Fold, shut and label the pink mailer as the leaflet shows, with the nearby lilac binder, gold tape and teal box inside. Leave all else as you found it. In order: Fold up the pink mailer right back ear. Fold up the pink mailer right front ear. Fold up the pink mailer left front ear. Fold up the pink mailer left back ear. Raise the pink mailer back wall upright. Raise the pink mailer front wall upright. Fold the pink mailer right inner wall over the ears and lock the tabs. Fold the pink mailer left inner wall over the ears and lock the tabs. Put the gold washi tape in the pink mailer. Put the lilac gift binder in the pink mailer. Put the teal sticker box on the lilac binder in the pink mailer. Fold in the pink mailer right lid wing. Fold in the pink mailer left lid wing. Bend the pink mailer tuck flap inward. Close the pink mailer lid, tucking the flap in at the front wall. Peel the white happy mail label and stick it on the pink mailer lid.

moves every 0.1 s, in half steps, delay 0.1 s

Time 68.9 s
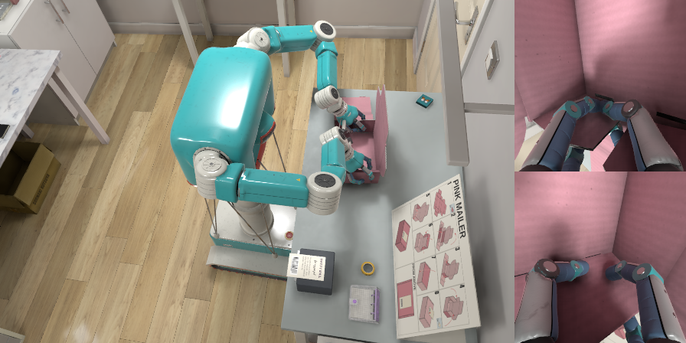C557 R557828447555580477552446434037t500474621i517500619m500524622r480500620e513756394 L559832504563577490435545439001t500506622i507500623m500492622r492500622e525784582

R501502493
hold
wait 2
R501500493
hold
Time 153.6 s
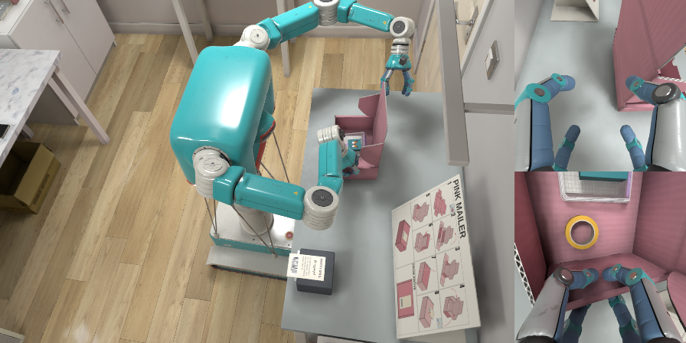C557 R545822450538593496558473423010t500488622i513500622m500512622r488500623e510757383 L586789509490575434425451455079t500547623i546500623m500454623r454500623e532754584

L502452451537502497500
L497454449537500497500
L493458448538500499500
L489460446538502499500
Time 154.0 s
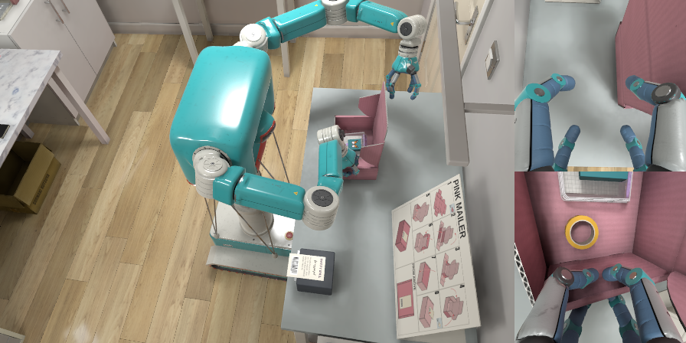C557 R545822450538593496558473423010t500488622i513500622m500512622r488500623e510757383 L587779499491590457424466444079t500547623i546500623m500454623r454500623e538742569

L486462443537502497500
L485464445537502497500
L483464446535502499500
L485470453530500499500
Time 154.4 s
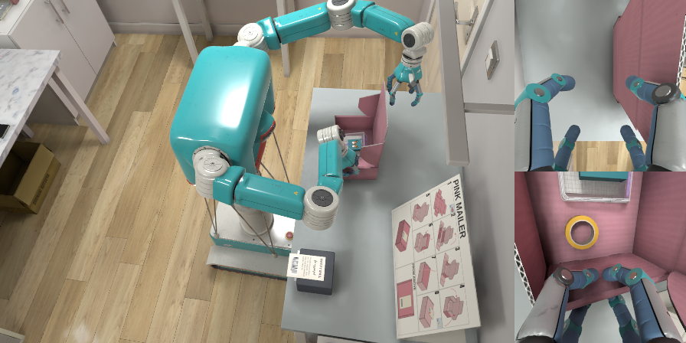C557 R545822450538593496558473423010t500488622i513500622m500512622r488500623e510757383 L585772488492598484423484438079t500547623i546500623m500454623r454500623e541732549

L489478466521500499500
L494488483513500499500
L497494494
hold
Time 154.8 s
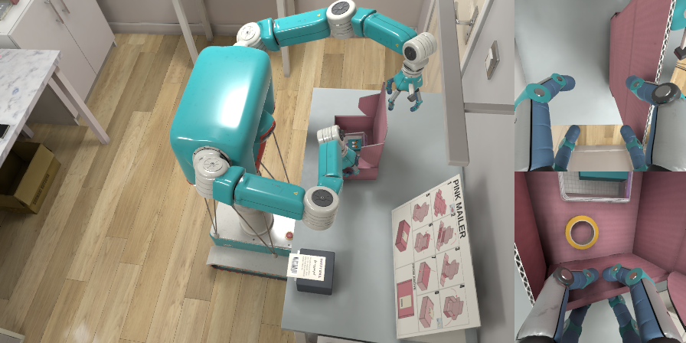C557 R545822450538593496558473423010t500488622i513500622m500512622r488500623e510757383 L582767481493600501423496437079t500547623i546500623m500454623r454500623e539727534

Rt500520488i472500479m500472479
hold
hold
L500500500
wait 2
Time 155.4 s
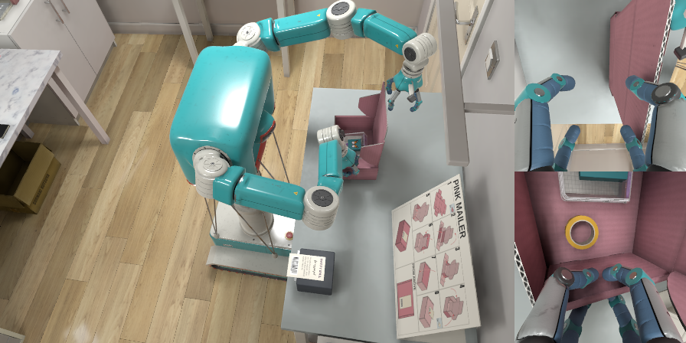C557 R545822450538593496558473423010t500488622i513500622m500512622r488500623e510757383 L582767481493600501423495437079t500547623i546500623m500454623r454500623e539727534

hold
L480500503
L458500505
L448502507
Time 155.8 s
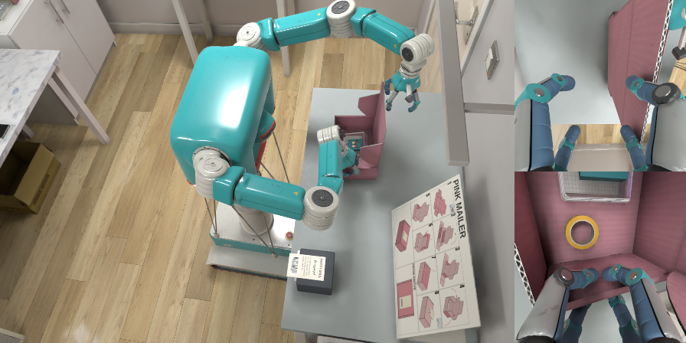C557 R545822450538593496558473423010t500488622i513500622m500512622r488500623e510757383 L579767481493600501423496437079t500547623i546500623m500454623r454500623e540727536

L446504505500498500500e498492541
L448506504
L448506504
L446508505
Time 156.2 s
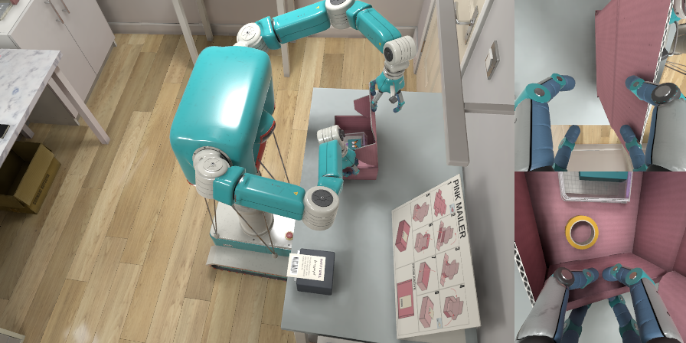C557 R545822450538592496558473423010t500488622i513500622m500512622r488500623e510757383 L568769483494600501423496436078t500545623i546500623m500454623r454500623e540726545

L446510505
L448516504t500505500
L450526504500502503500t500506500
L460536503501502504500t500507500
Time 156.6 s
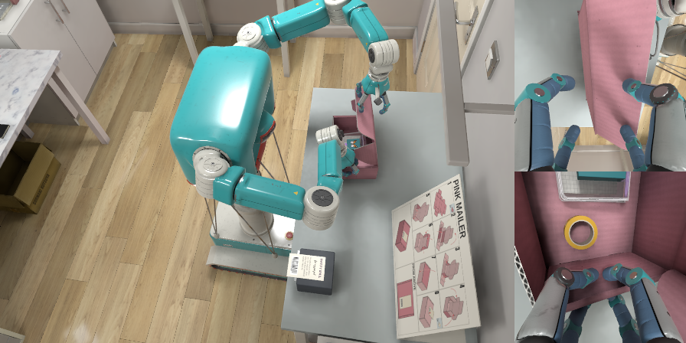C557 R545822450539592496559472424010t500488622i513500622m500512622r489500622e510757383 L558772484494600501424496436075t500543623i546500623m500454623r454500623e539726551

L470542501500502506500t500507500
L480546500500500508500t500506500
L492550500501500513500t500505500i504500500m500496500r494500500
L501554499503500517500t500502500r493500500
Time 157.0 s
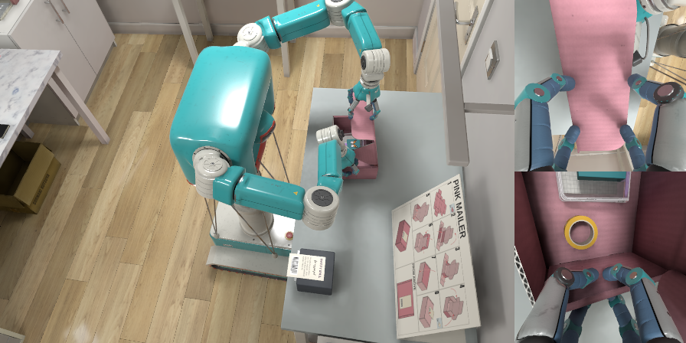C557 R545822450539592496559472424010t500488622i513500622m500512622r489500622e510757383 L552779484490599500424492436083t500550623i546500622m500453622r455500623e540730553

L508572500504502527500t500500501i506500501m500496501r493500500
L518580501506500537500t500499500i508500502m500496502r495500500
R506502500500500500500 L507502499499500501500t500497500i509500504m500499503r499500501
Li510500504m500499504r500500501
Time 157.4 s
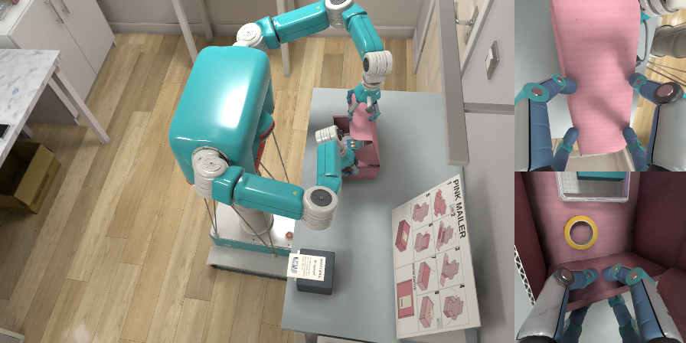C557 R545822450540592496558471424010t500488622i513500622m500511622r489500622e510757383 L552780483487599501424490436086t500550623i543500620m500451621r449500623e541732552

Li510500503m500500502r501500501
R499502499501502504500 L499508501501500504500i506500501m500502500r503500500
Li506500501r504500500
L506504500t500502500i508500500m500499499r501500500
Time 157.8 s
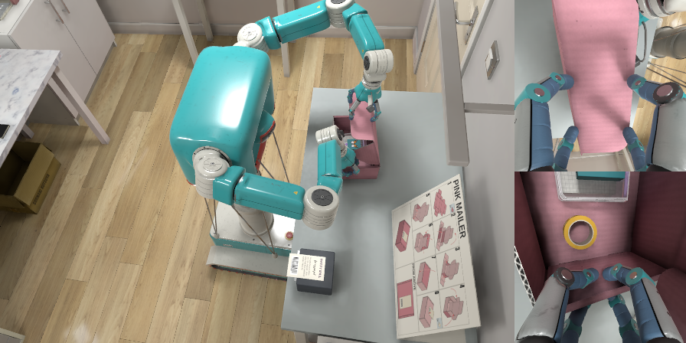C557 R545822450541591496559471425010t500488622i513500622m500511622r488500623e510757383 L553779483487599500424489436084t500548623i548500623m500450624r449500623e540731553

L516488501501496499500
L525472503503492494500i508500500
L535464502501494493500i501500500
R499502499 L538466499500498494500i496500500
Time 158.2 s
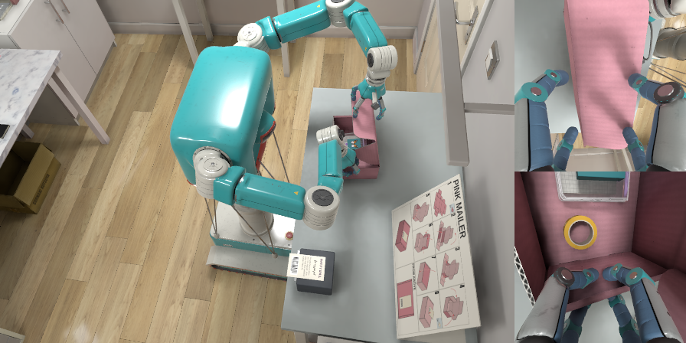C557 R545822450540592496559471424010t500488622i513500622m500511622r488500623e510757383 L557775484489599500426492433087t500550623i555500624m500450623r449500623e540730552

L541470499500500494500r501500500
L544474499
L545478497501500496500r501500500
Rt500520487i471500478m501473480r530500478 L541486499t500499500i498500500m500503500r503500500
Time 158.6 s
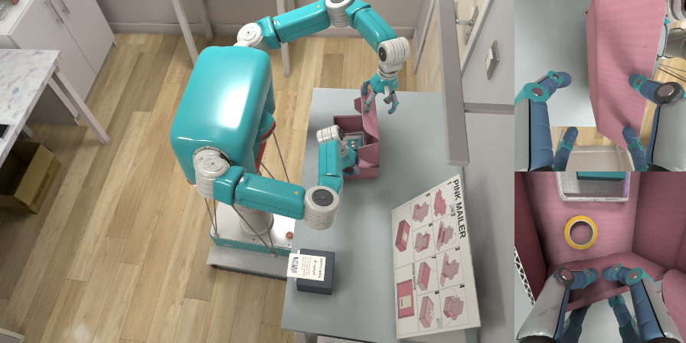C557 R545822450539592496559471424010t500488622i513500622m500511622r488500623e510757383 L566769483491600500426494433087t500550623i551500624m500449623r450500623e540727548

L533506499500500497500t500495500i493500500m500509500r509500500
L517520500t500501500i499500500m500500501r499500500
L486522500t500501500m500498500r497500500
L459518501
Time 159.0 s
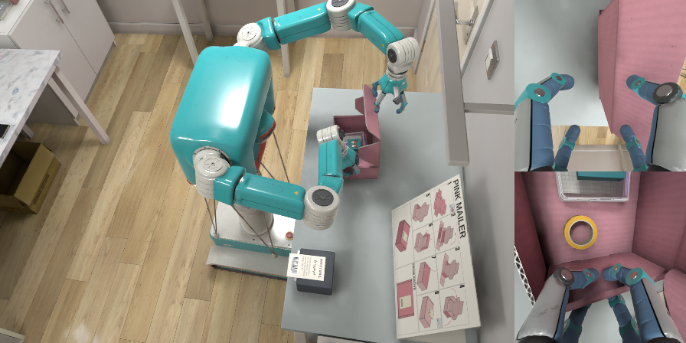C557 R545822450539592496559472424010t500488622i513500622m500511622r488500623e510757383 L572772483493600501426495433082t500549623i548500624m500453624r453500623e540728545

L449514503t500501500
L452516503499500501500
L458524503499500504500
L463534503500500508500
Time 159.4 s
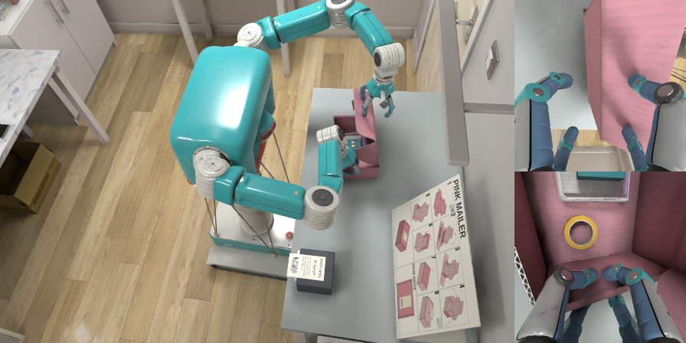C557 R545822450540592496559471424010t500488622i513500622m500511622r488500623e510757383 L562775484492600500426495433086t500550623i549500624m500450623r451500623e540729550

L475542500500500514500
L486542500501500516500r497500500
L492528500501498510500r496500500
L497510500500498503500
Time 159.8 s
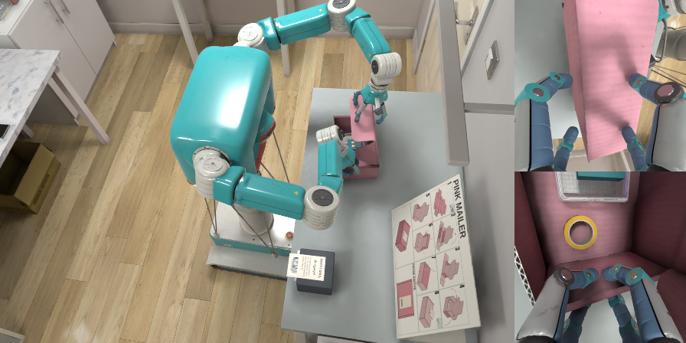C557 R545822450540592496559471424010t500488622i513500622m500511622r488500623e510757383 L557783484483599501427488433086t500550623i549500624m500450623r451500623e541734551

hold
hold
L503512503500500514500r499500501
L507522504500502531500
L508528506501502538500
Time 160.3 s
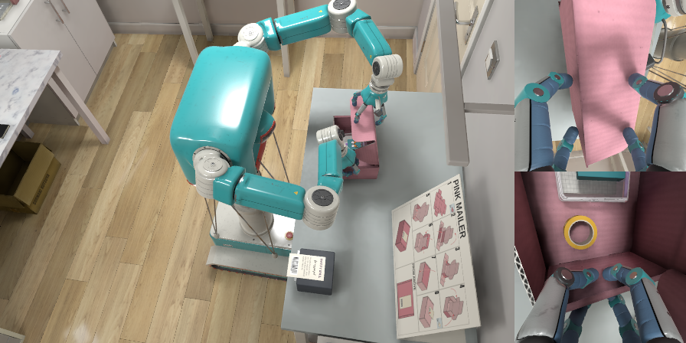C557 R545822450540592496559471424010t500488622i513500622m500511622r488500623e510757383 L557785484479598501428485432086t500550623i549500624m500450623r449500623e542736550

Rt500515491i477500485m501479486r523500485 L508526506501500535500t500496500i497500500m500504500r504500501
Rt500505497i491500496m500492496r509500496 L507520504501500521500t500495500i501500500m500501500r505500500
Rt500499500i501500500m500501500r499500500 L503514503m500501500r505500500
Rt500498500i502500500m500502500r498500500 L501510501499500496500t500494500i492500500m500508500r507500500
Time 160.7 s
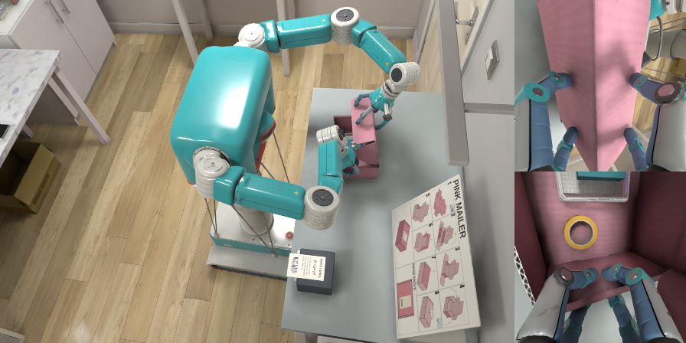C557 R545822450540592496559471424011t500488622i513500622m500512622r488500623e510757383 L558789485456590502433469433087t500551623i550500623m500450623r447500623e543743544

Rt500497500i503500500m500503500r497500500 L501508501500500492500t500493500i489500499m500511500r508500500
Rt500496500i504500500m500504500r496500500 L501506501t500494500
R499498499t500495500i505500500m500505500r494500500 L501502501500500497500i493500500m500508500
R492488500501498504500t500495500i505500500r494500500 Li495500500m500506500
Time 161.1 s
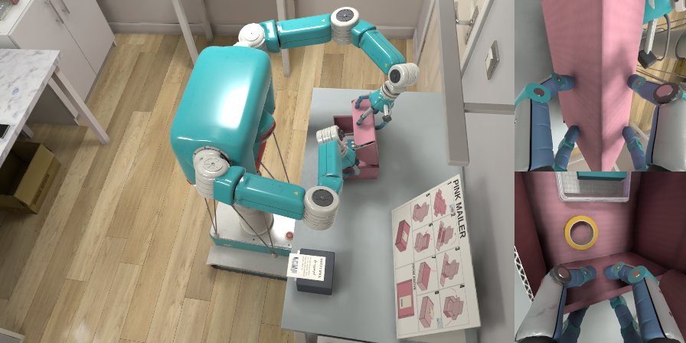C557 R545823450540592496558472424018t500484623i517500623m500515622r485500623e510757383 L559791485460591502432472433081t500548623i546500623m500454623r451500623e543743545

R484478501500496508500t500497500i503500500m500503501r496500500 L499500501
R472466503500496511500t500499500i501500500
R462460504500496511500i499500500
R455456503500498508500
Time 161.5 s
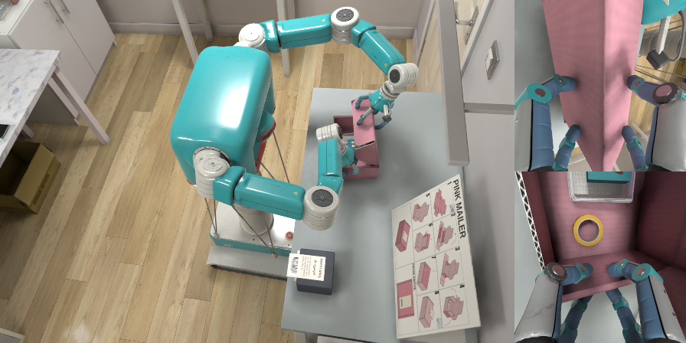C557 R542819450535594497561475425026t500479623i521500623m500519623r480500623e510754382 L559791485460592502432472433078t500547623i545500623m500455623r452500623e543743545

R451458498500498506500
R456464484501498504500
R466472472501500504500
R482480453500500506500 Lr504501500
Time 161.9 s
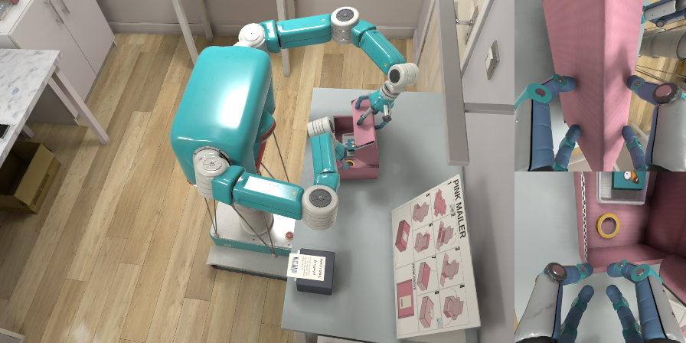C557 R532811450530595499564479426027t500479623i520500623m500520623r480500623e509750379 L559791485460592502432472433078t500547623i545500623m500455623r452500623e543743545

R493486442500500508500 Li497501500r504501500
R499492445500500508500 Li497501500r504501500
R497494458500500506500 Li497501500r504501500
R497496477 Li497501500r504501500
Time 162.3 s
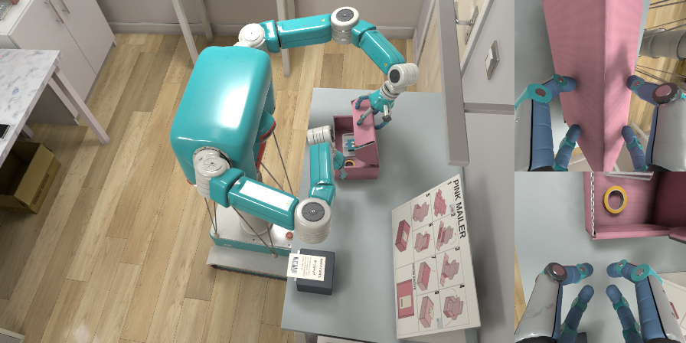C557 R530808439525597499565482426027t500479623i520500623m500520623r480500623e504747368 L559791485460592502432472433078t500547623i545500623m500455623r452500623e543743545

Li497501500r504501500
Li497501500r504501500
Li497501500r504501500
R500496500503502500500 Li497501500r504501500
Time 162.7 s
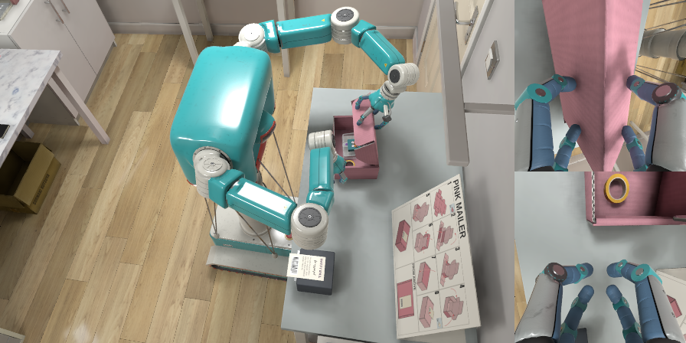C557 R530808436524597499565483426027t500479623i520500623m500520623r480500623e502747366 L559791485460592502432472433078t500547623i545500623m500456623r452500623e543743545

R506494492514504500500 Li497501500r504501500
R509494483530506499500 L496502501500500497500i497502500r504502500
R509494477537508497500 L484508501500500483500i497502500r504502500
R510492479537508497500 L469514503499500470500i497502500r504502500e496484541
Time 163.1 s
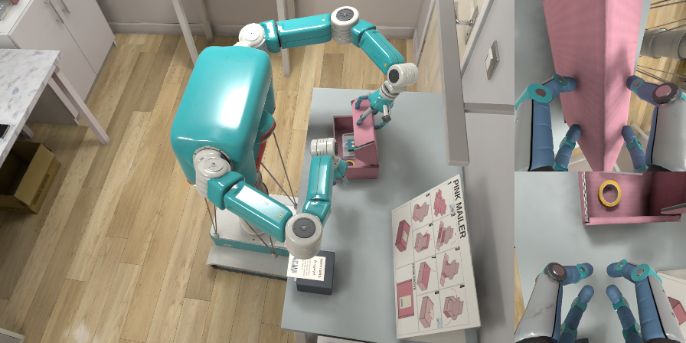C557 R531807433525596512562494422027t500479623i520500623m500520623r480500623e498749360 L558791485462593502431473433077t500547623i544500623m500456623r452500623e543743546

R511492480537506497500 L460516503497500463500i498502500r504502500e493478547
R510494479538506499500 L460518503499500462500t500497500i498502500m500502500r504502500
R509494477537508500500 L462522501499498462500i499502500m500501500r503502500
R510492476535510499500 L465524501499498462500t500499500i500502500m500499500r501502500
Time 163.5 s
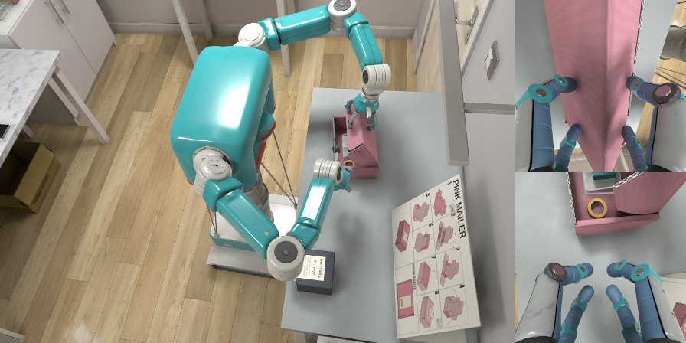C557 R533806429528589537558515420027t500479623i520500623m500520623r480500623e486753347 L552795485488599501426492433076t500546623i544500623m500457623r453500623e541739554

R510492476535510499500 L467528501499500462500i502502500m500499500r500502500
R507494476535510502500 L470530501499500462500t500501500i502501500m500498500r499502500
R507494476535512502500 L473532501499500462500t500499500i501501500m500499500r500502500
R507492473534514503500 L477532503499500462500t500497500i497502500m500503500r504502500
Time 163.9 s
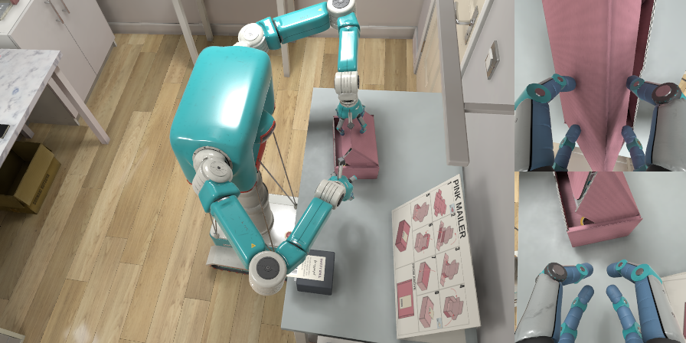C557 R535805425531576557553536423027t500479623i520500623m500520623r480500623e474758339 L545801485517599500427512433078t500547623i545500623m500455623r452500623e541737557

R506492469533514504500 L480534503497500460500t500496500i496502500m500504500r504502500
R504492470533514504500 L482536501497500463500t500497500i497501500m500503500r503502500
R503492469534516506500 L484532501499500470500t500499500i499500500m500501500r500501500
R503492466532518507500 L486524500500498483500t500501500i501500500m500499500r499500500
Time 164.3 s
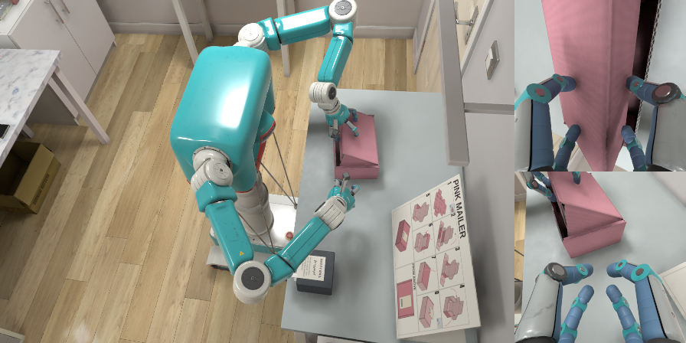C557 R537803418536561570543556429027t500479623i520500623m500520623r480500623e464761335 L541808485543590498432530433077t500546623i545500623m500455623r453500623e542739553

R502490465531518509500 L490508501500498506500m500499500
R500490466531518509500 L493496501500500528500m500501500
R500490466531518509500 L496488501501500538500t500499500i498500500r502500500
R499492465531518509500 L496490501503500540500t500494500i491500500m500509500r509500500
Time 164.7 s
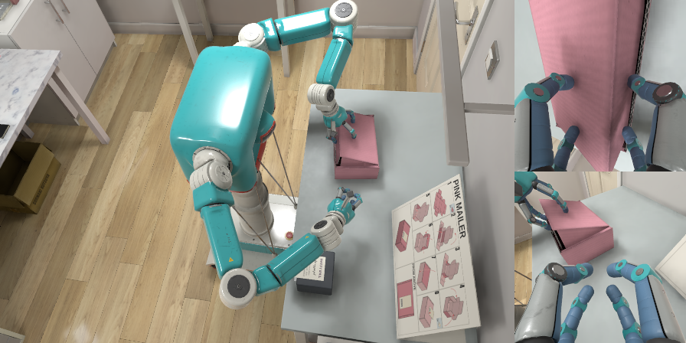C557 R537802411543546578531574440027t500479623i520500623m500520623r480500623e454766333 L539809486535594498430525433083t500548623i547500623m500452623r451500623e542741552

R494490466531518509500 L494496500501500538500t500492499i489500499m500512499r511500499
R490490465528518506500 L492504500501500538500t500500499i499500500m500501500r500500499
R483490463524518504500 L492516500501500535500t500503500i503500500m500497500r497500500
R475488463520520503500 L492528500503500531500i506500500r494500500
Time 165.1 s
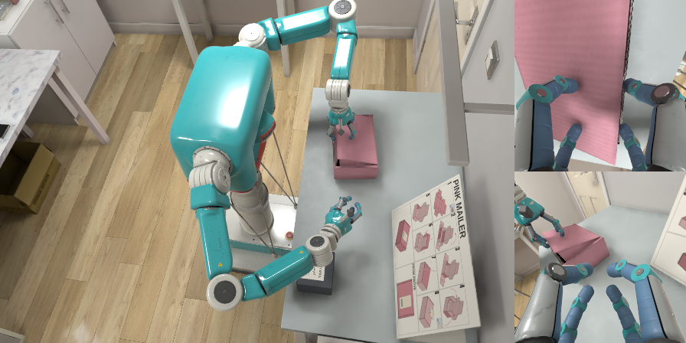C557 R535799402553529580518588456027t500479623i520500623m500520623r480500623e440774332 L537810486504600499426503433075t500545623i544500623m500456623r456500623e542743556

R465486462516520499500e432498497 L494532500501500524500i503500500m500496500r497500500
R458486460511520497500 L497528503500500517500r499500500
R448486459507520496500 L499516501m500497500
R439486459503520492500 Lm500497501
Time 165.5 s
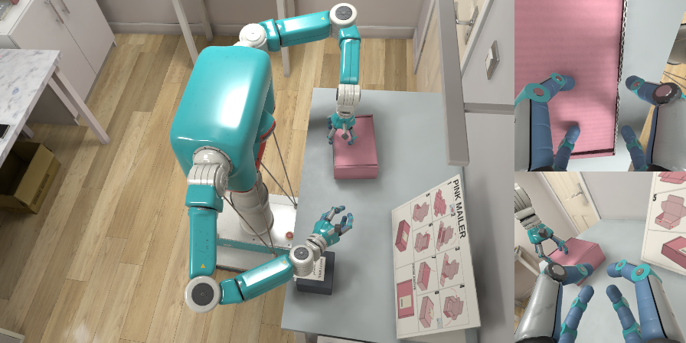C557 R528797395564522574514591461027t500479623i520500623m500520623r480500623e429773331 L537815486492600500426494433079t500547623i547500623m500454622r453500623e542748556

R431486456500520489500
R424486454496520487500 Li500500501
R415484452490522487500
R410484452489522486500
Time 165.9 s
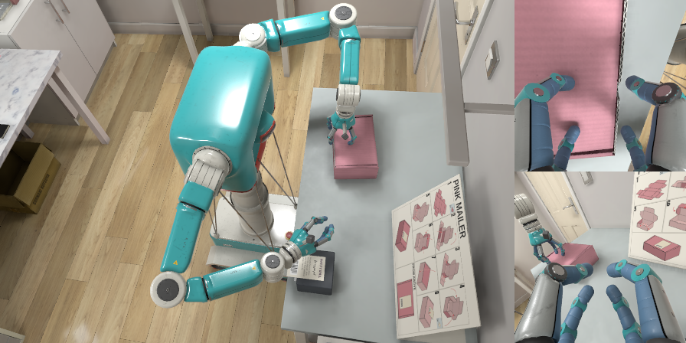C557 R513794385576517563515589458027t500479623i520500623m500520623r480500623e406772336 L537815486492600500426494433079t500547623i546500623m500454622r453500623e542748556

R410484452487522484500 L499506501m500497502
R413488452487522484500
R418500454486520486500
R428516456487520487500
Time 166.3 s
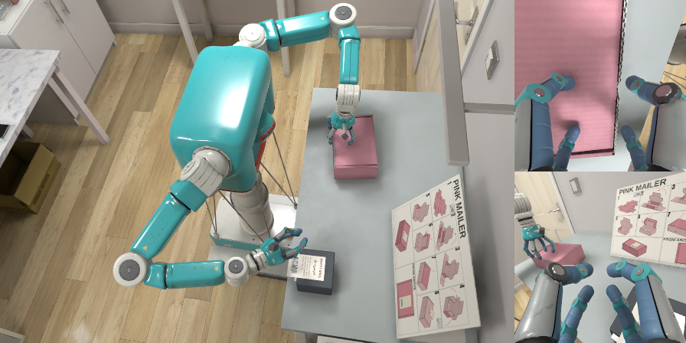C557 R491792373587513547517582445027t500479623i520500623m500520623r480500623e373774356 L536815486493600500426495433079t500547623i546500623m500454623r453500623e542748556

R441538457489518486500e443542590
R452556460490516487500
R462574462490516490500
R468584465490516490500
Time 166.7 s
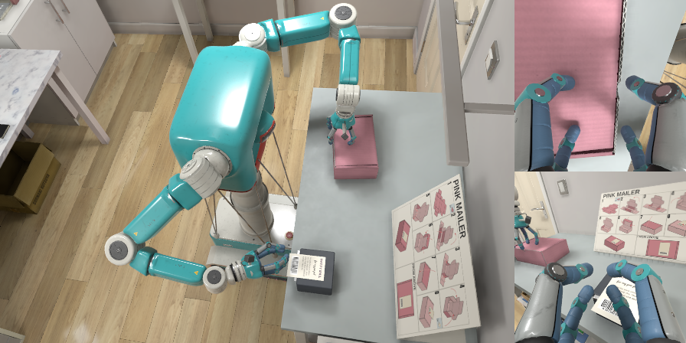C557 R481801365593508535517576438027t500479623i520500623m500520623r480500623e365781371 L536815486493600501426495433079t500547623i546500623m500454623r453500623e542747556

R476574473492512491500
R483558480494508494500
R492530489 Lm500497500
hold
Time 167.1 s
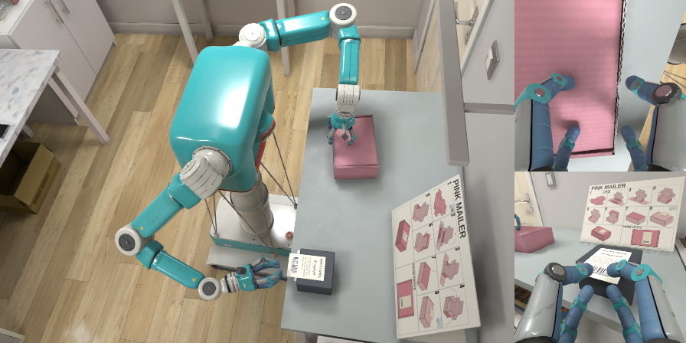C557 R476816360596505527516572433027t500480623i520500623m500520623r480500623e366793384 L536815486493600501426495433079t500547623i546500623m500454623r453500623e542747556

hold
R501498501
hold
R508504506
R518512510
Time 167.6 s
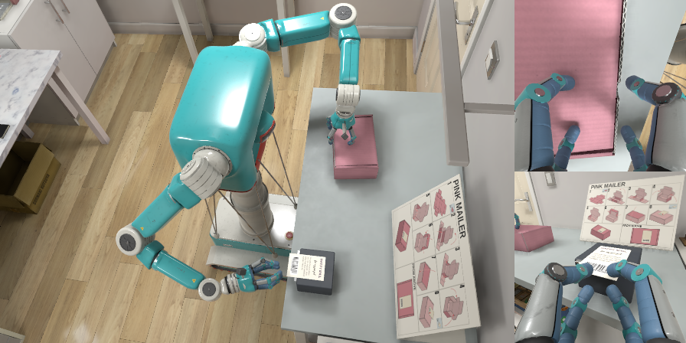C557 R476817360596505528516572433027t500480623i520500623m500520623r480500623e367794384 L536815486493600500426495433080t500547623i546500623m500453623r453500623e542748556

R525512511
R525508511e513510487
R524502510 Lm500498501
R523500509
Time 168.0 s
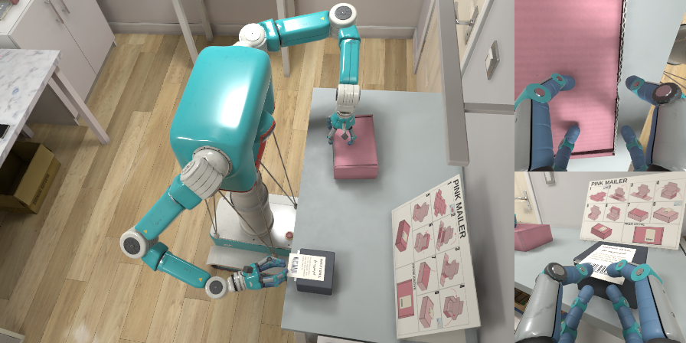C557 R481819362596505528516572433027t500480623i520500623m500520623r480500623e369796382 L536815486493600500426495433080t500547623i546500623m500453623r453500623e542748556

R516498504
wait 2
Rt500502500i499500500m500497500r502500500 Li500500499
Rt500504500i496500500m500495500r505500500
R501498501m500495500
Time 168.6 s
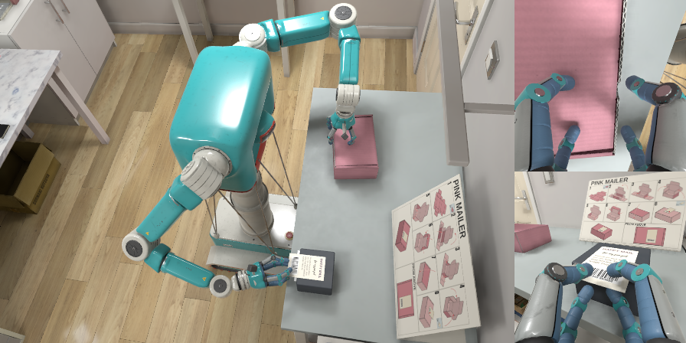C557 R484819363596505528516572433025t500481623i519500623m500519623r480500623e370797381 L536815486493600500426495433079t500547623i546500623m500454623r453500623e542748556

Rt500504500i496500500m500494500r505500500
Rt500504500i496500500m500494500r505500500 Li500500501
Rt500504500i496500500m500494499r505500500
Rt500504500i496500500m500494499r505500500
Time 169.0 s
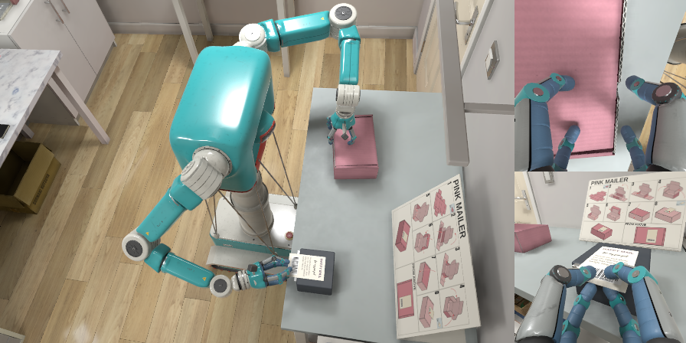C557 R484819363596505528516572433015t500485623i515500623m500513624r485500623e370797381 L536815486493600501426495433079t500547623i546500623m500454623r453500623e542748556

Rt500504500i496500500m500494500r505500500
Rt500504500i496500500r505500500
Rt500504500i495500500m500495500r506500500
Rt500499500i495500500m500499499r506500499
